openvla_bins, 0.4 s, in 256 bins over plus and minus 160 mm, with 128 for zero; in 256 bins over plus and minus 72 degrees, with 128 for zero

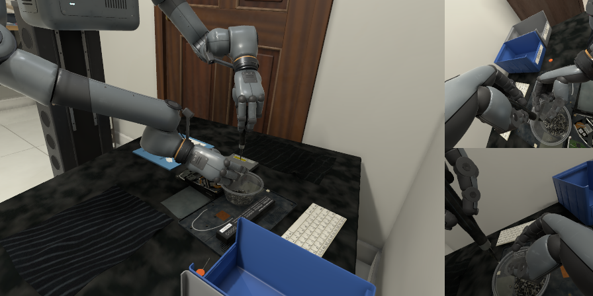R 40 56 709, 69 28 67, 56 40 -73, 8, tips 17 29 124, 25 64 125, 6 44 75, -13 40 67. L 52 -58 685, -1 90 43, -17 -43 89, 8, tips 17 -34 123, 24 -58 124, 6 -59 124, -14 -43 56. Base. Camera 960, 7 -90 -44

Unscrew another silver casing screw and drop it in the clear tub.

129 128 128 128 128 128 23 128 128 128 128 128 128 128 128 128 128 128 128 125 146 122 126 144 135 0 128 128 128 128 128 128 128 128 128 128 128 128 128 128 128
